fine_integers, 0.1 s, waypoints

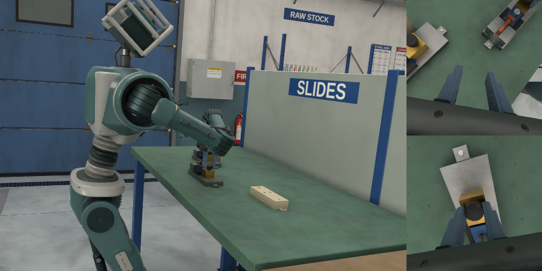R 420 94 72, 0 0 -100, -100 4 0, 27. L 393 375 153, 29 -50 -82, -86 -51 0, 36. Base. Camera -231 -1392 451, 38 91 -15, 93 -37 7
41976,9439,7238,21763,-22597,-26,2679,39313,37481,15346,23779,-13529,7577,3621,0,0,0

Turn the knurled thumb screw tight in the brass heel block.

42060,9519,7349,21942,-22425,-29,3679,39357,37457,15341,23704,-13627,7569,3621,-16,-16,-3
